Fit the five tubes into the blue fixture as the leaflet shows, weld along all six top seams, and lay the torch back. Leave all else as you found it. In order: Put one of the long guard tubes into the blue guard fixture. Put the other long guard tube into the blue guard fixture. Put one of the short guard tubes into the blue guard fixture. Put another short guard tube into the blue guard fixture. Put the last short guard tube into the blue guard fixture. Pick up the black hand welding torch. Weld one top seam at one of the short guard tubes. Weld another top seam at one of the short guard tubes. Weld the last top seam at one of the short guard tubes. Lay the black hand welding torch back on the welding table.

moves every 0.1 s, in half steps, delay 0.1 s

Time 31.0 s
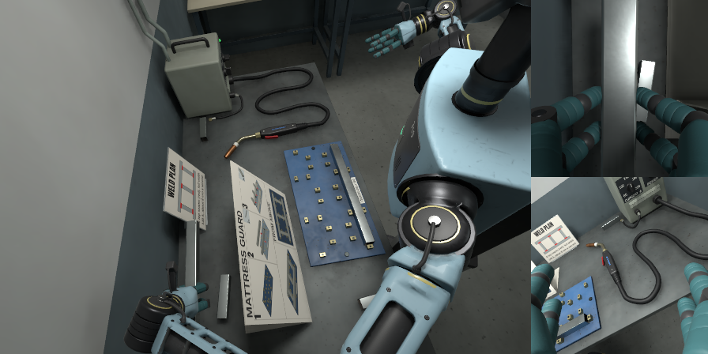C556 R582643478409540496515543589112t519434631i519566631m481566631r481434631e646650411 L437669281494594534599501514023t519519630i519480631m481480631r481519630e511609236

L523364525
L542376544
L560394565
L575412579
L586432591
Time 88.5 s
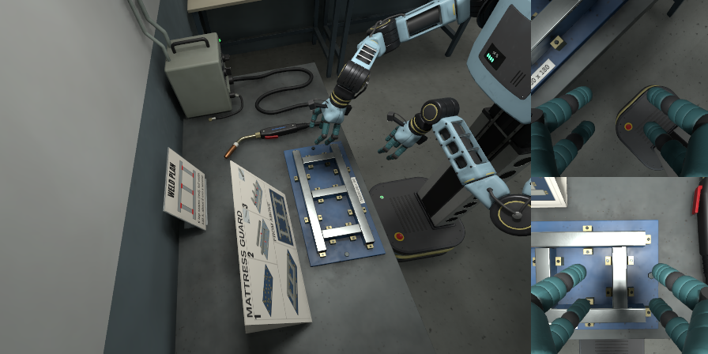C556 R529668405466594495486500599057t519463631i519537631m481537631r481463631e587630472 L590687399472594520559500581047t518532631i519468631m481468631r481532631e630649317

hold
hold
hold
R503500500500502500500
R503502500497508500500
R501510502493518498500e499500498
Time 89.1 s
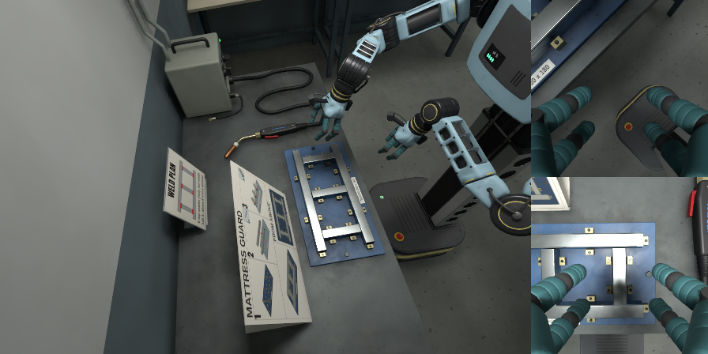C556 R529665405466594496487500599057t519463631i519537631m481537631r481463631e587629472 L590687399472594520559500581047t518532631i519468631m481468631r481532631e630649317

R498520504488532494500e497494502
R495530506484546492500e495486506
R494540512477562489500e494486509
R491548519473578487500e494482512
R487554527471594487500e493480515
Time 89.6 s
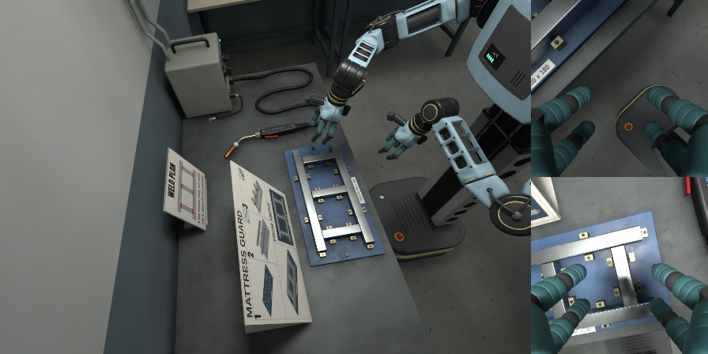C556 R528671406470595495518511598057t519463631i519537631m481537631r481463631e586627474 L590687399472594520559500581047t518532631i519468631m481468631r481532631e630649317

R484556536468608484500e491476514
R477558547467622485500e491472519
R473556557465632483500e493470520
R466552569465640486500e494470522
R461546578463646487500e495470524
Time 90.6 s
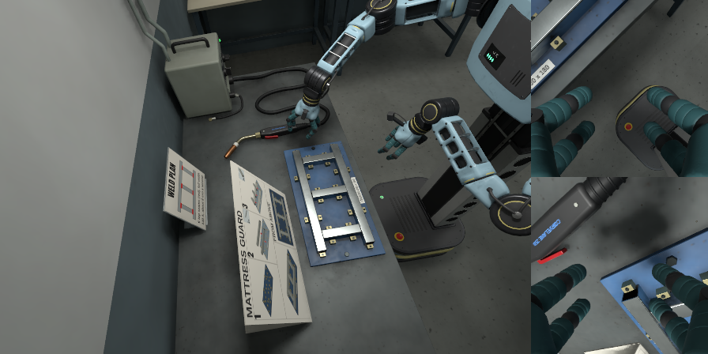C556 R514692434477597494579515441057t519463631i519537631m481537631r481463631e584615483 L590687399472594520559500581047t518532631i519468631m481468631r481532631e630649317

R461502576474602502500e499482513
R467500564478584504500e501486512
R475496551482564503500e502490509
R483496535488542504500e502492506
R493496518494522502500e500498500
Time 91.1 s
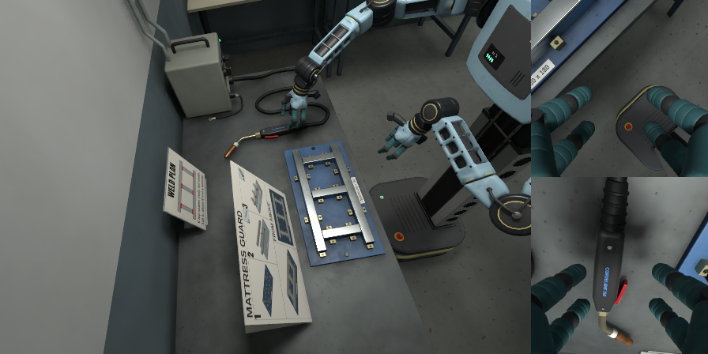C556 R506693448471596494525501403057t519463631i519537631m481537631r481463631e584612487 L590687399472594520559500581047t518532631i519468631m481468631r481532631e630649317

R499498506
hold
hold
R503498500500500500500
hold
R503504500
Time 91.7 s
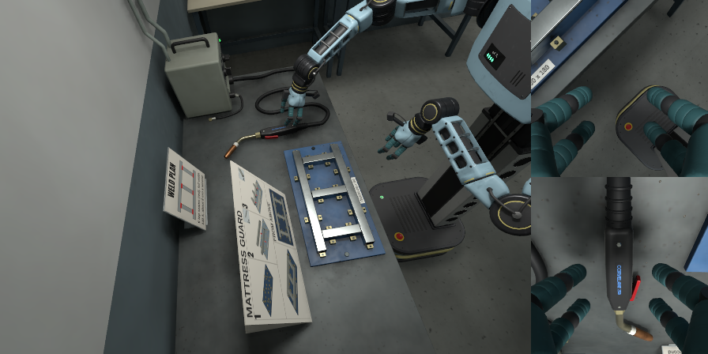C556 R505693450470595494518500402057t519463631i519537631m481537631r481463631e584612487 L590687399472594520559500581047t518532631i519468631m481468631r481532631e630649317

R503526500
R503548500
R503560500
R503558500
R504550499
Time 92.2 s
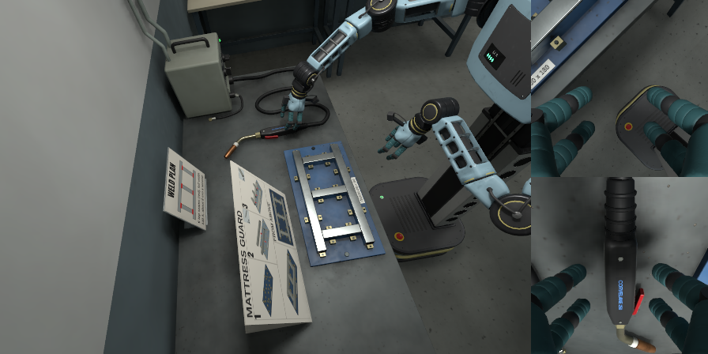C556 R505701450471596494518500402057t519463631i519537631m481537631r481463631e584616484 L590687399472594520559500581047t518532631i519468631m481468631r481532631e630649317

R504542499
R503534500
R503528500
hold
hold
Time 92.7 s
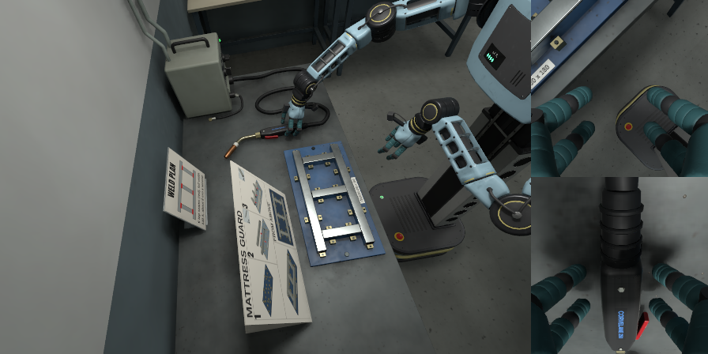C556 R505710450471595494518500402057t519463631i519537631m481537631r481463631e585623479 L590687399472594520559500581047t518532631i519468631m481468631r481532631e630649317

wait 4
R503498498
hold
hold
hold
Rt500505500i500495500m500495500r500505500
hold
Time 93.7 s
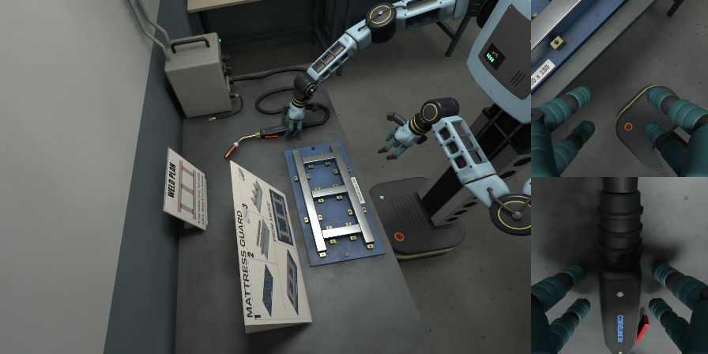C556 R505710450471595494518500402057t519463631i519537631m481537631r481463631e585623478 L590687399472594520559500581047t518532631i519468631m481468631r481532631e630649317

Rt500505500i500495500m500495500r500505500
Rt500505500i500495500m500495500r500505500
Rt500505500i500495500m500495500r500505500
Rt500505500r500505500
Rt500504500i500495500m500495500r500505500
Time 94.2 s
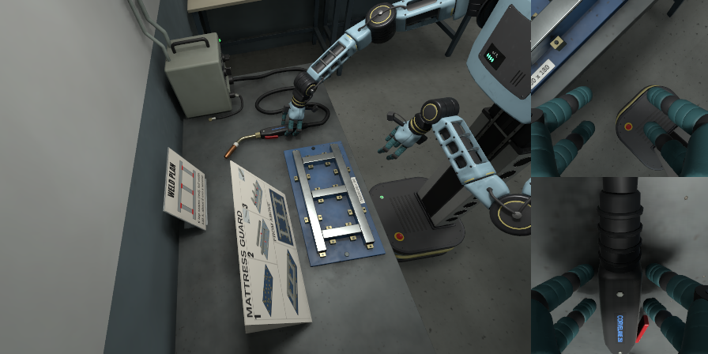C556 R505710450471595494518500402043t519471631i519530631m481530631r481470631e585623478 L590687399472594520559500581047t518532631i519468631m481468631r481532631e630649317

Rt500505500i500496500m500496500r500504500
Rt500504500i500495500m500496500r500504500
Rt500504500i500496500m500496500r500504500
Rt500499500i500501500m500501500r500504500
Rt500503499i500496499m500496499
Rt500516494i500475491m500476491r500523491
Rt500528488i500459479m500459479r500539479
R504488499t500533483i500453470m500453470r500546470
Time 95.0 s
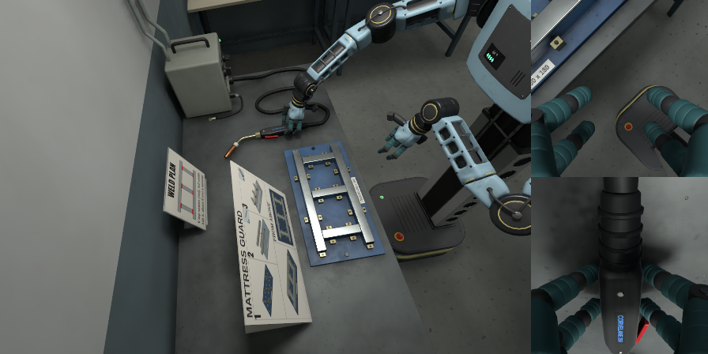C556 R505710450471595494518500402031t519477630i519524631m481524631r481477631e585623478 L590687399472594520559500581047t518532631i519468631m481468631r481532631e630649317

R508462504503498500500
R514432509510494500500t500531484m500455471
R524408519520486503500
R536392528528478504500
R542392534534472505500
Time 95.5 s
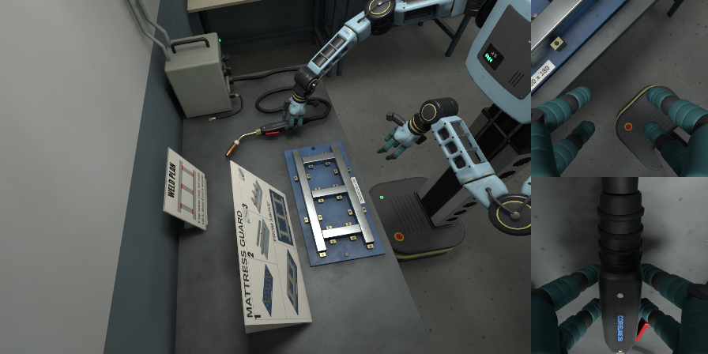C556 R506702452471596498522505403029t519478630i519523631m481523630r481478631e584616485 L589687399472594520559500581047t518532631i519468631m481468631r481532631e630649317

R543394535536470506500
R540402535538470507500
R538408532538470507500e512442533
R538412529539468506500e513444525 Le498500501
R539418526540468508500e513448521
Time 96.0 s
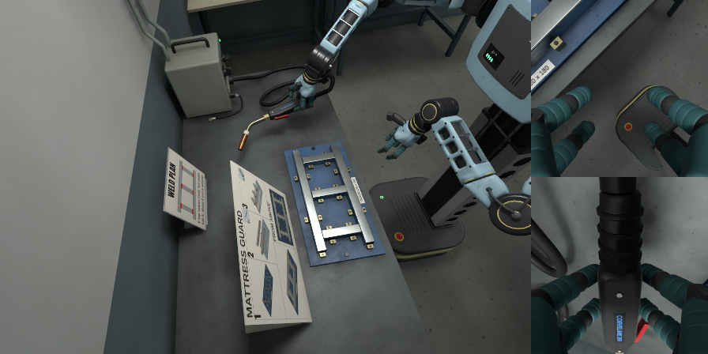C556 R515683459467593514541528413029t519478630i519523630m481523630r481478631e588602497 L589687399472594520559500581047t518532631i519468631m481468631r481532631e630649317

R538424524540468508500e514456519
R535426521539468509500e515458517
R536430518540468508500
R535432514541466509500
R534434510541466509500m500456472r500546468
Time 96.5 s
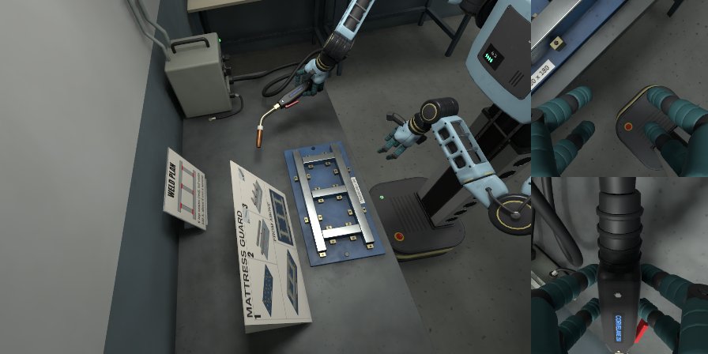C556 R522668465459586529558549435029t519478630i519523630m481522630r481477631e592592503 L589687399472594520559500581047t518532631i519468631m481468631r481532631e630650317

R535438507540466510500e512482513
R535440504541466512500e512488513
R536442501541466512500
R535442497541464512500
R534444495541466512500
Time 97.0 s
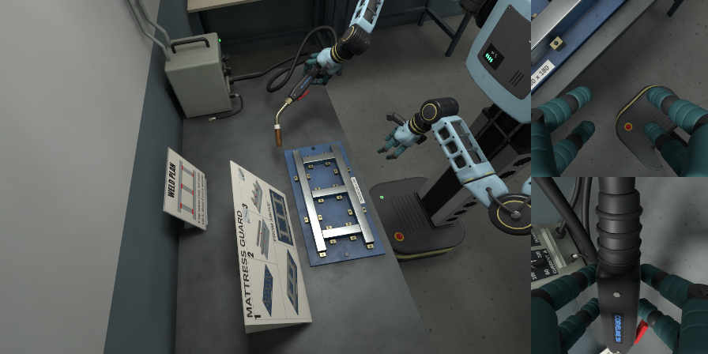C556 R529657467447576538567565465029t519478630i519523630m481522630r481477631e595588507 L589687399472594520559500581047t518532631i519468631m481468631r481532631e630649317

R531450492538468512500
R527458490533472511500
R518470491
hold
R502486496509494508500
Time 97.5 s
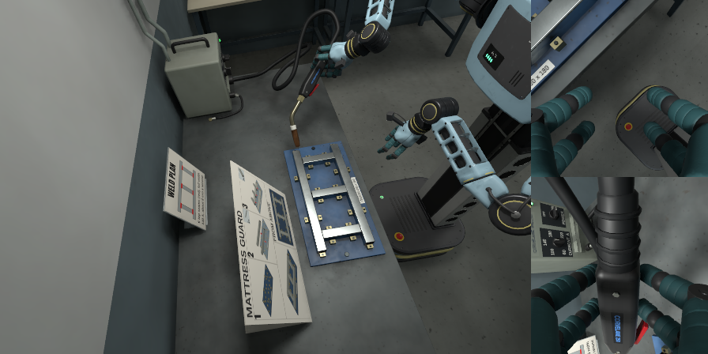C556 R535649467437566542570571492029t519478630i519523630m481522630r481477631e597584509 L589687399472594520559500581047t518532631i519468631m481468631r481532631e630650317

R502488496
Ri500455472m500457474
hold
hold
L496498498503494500500
L478498497510478497500e496496501
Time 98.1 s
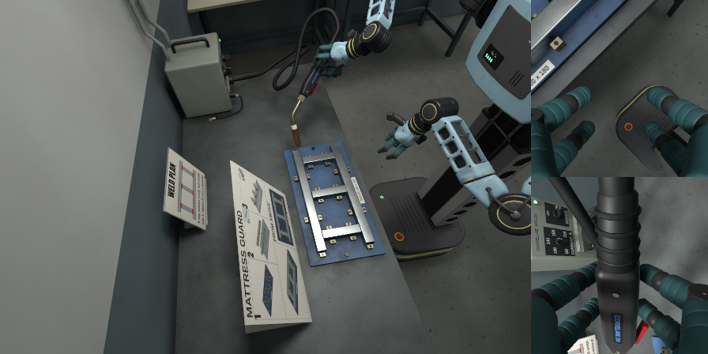C556 R535649467436564542569572494029t519478630i519523630m481522630r481477631e597584509 L589687399472594520559500581047t518532631i519468631m481468631r481532631e630650317

L449496498522452496500e491492502
L416490494535422494500e487490502
L385482488550398491500e482488503
Rr500547467 L361474480562378487500e481486501
L346466469574368483500e480484503
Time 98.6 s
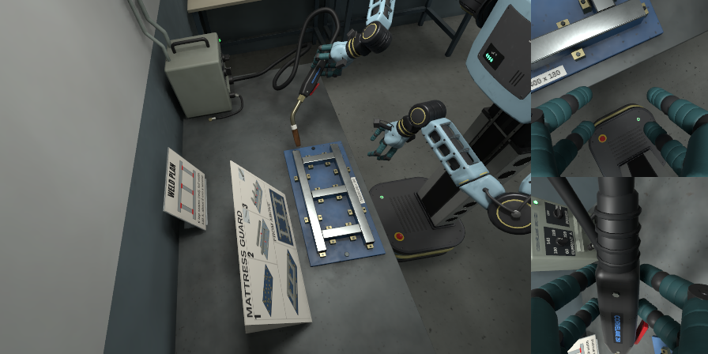C556 R535649467436564542569572494029t519478630i519523630m481522630r481477631e597584509 L573686399466591526514478597047t518532631i519468631m481468631r481532631e627648317

L342456460581364483500e480482503
L347450451584370483500e481482501
L365448448579384486500e484484502
L391452449569406489500e486488501
L422464458554430493500e491492502
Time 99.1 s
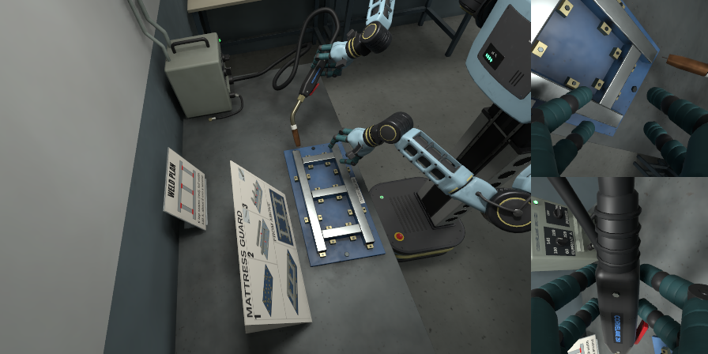C556 R535649467436564542569572494029t519478630i519523630m481522630r481477631e597584509 L543678392451580535438440551047t518532631i519468631m481468631r481532631e623644318

L455476473535458497500e494496502
L481486487517480500500
hold
L502496496
hold
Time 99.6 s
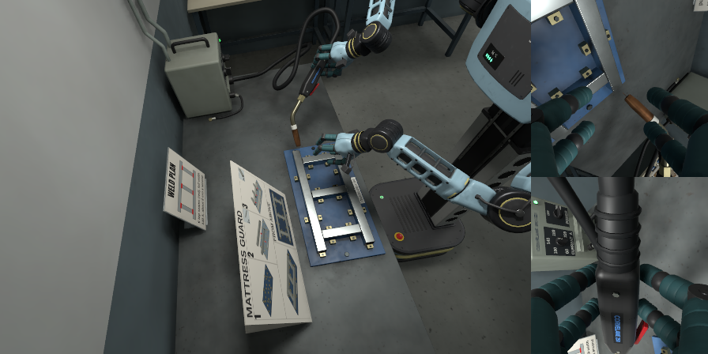C556 R535649467436564542569572494029t519478630i519523630m481522630r481477631e597584509 L532673387443573537425435512047t518532631i519468631m481468631r481532631e622643318

hold
Rr500547466
hold
L505496496
hold
hold
L505498496
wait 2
L501480532509506498500t500509500i500491500m500491500r500509500
L498464566516514498500
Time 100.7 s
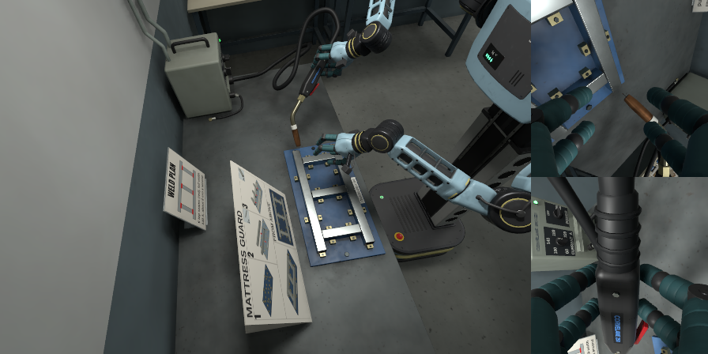C556 R535649467436564542569572494029t519478630i519523630m481522630r481477631e597584509 L532673386442573537425435512048t518532631i519468631m481468631r481532631e623643317

L497448597520520497500
L496444607523522498500
Rm501458475r501547465 L496440610525522497500
L496440610526522495500
L496440610526524495500
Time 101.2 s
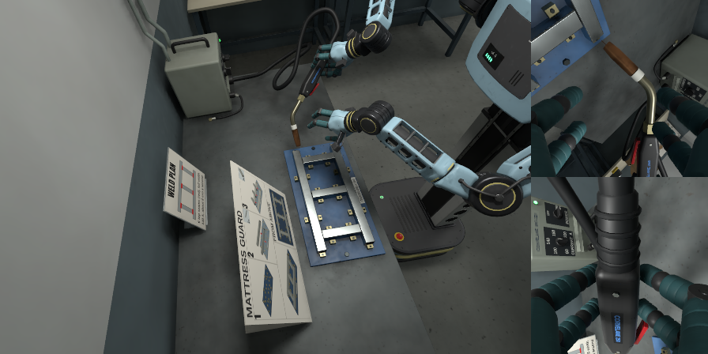C556 R535649467436564542569572494029t519478630i519523630m481522630r481477631e597584509 L530662408451567556425435513065t518540631i519460631m481459631r481540631e615642327

L496440610526524498500
L496448610523522498500
L495458608522518499500
L493480602516512498500
L492504590
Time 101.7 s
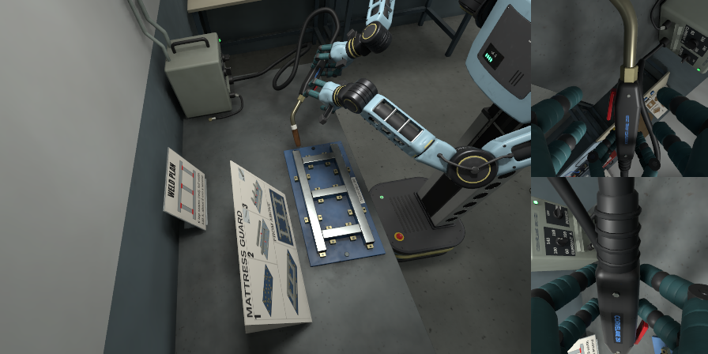C556 R535649467436564543569572494029t519478630i519523630m481522630r481477631e597584508 L529652433464558573425435514065t518541631i519459631m481459631r481540631e608637342

L490520574
L489526560501500502500
L488526548
L488526538
L492518523
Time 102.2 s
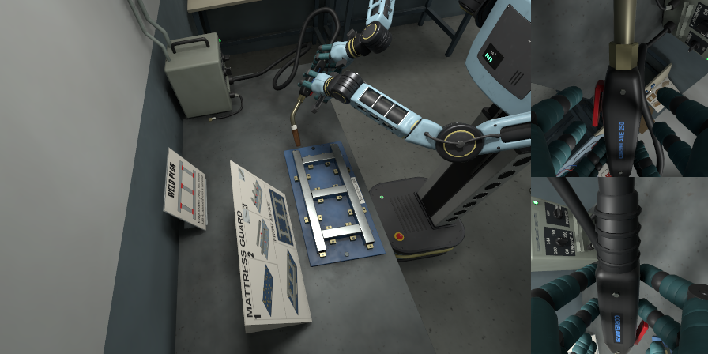C556 R535649467436564542569572494029t519478630i519523630m481522630r481477631e597584508 L526656448466556576425435514065t518541631i519459631m481459631r481540631e605633358

Ri501456473m501458475r501547464
hold
hold
hold
hold
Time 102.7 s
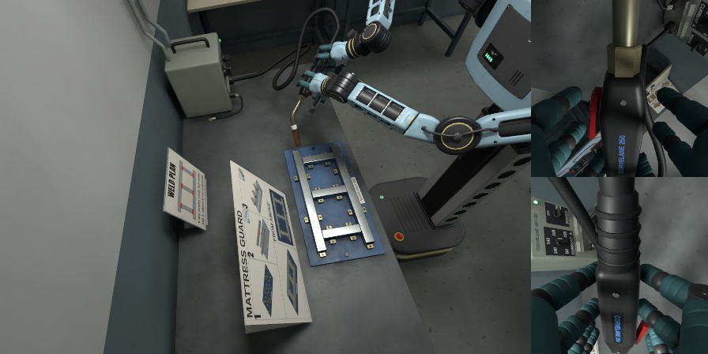C556 R535649467436564542569572494029t519478630i519523630m481522630r481477631e597584508 L524658451465556576425435514065t518541631i519459631m481459631r481540631e605631362

R506496495 L508502494t500488500i500512500m500512500r500488500
R507502492 L510508493
R510506490 L511512492t500488500i500512500m500512500r500488500
R510508490 L510512490501500502500t500496500i500504500m500501500r500496500
R510506490 L510512490t500497500i500507499m500509499r500493499
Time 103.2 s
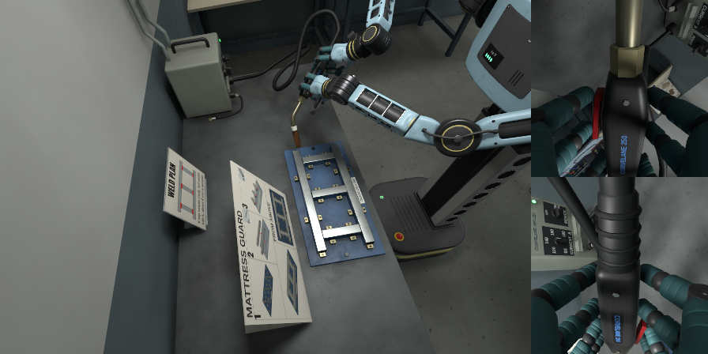C556 R535650466436564543569572494029t519478630i519523630m481522630r481477631e597584508 L525660450465556575425435514043t519529631i519470631m481467631r481529631e606632361

R508504491 L510510493t500491498i500515496m500518496r500486496
L508504494t500487496i500521494m500526493r500480494
R506496495 Lm500521494
L506498495m500517495
Ri501455473m501458476r501547463
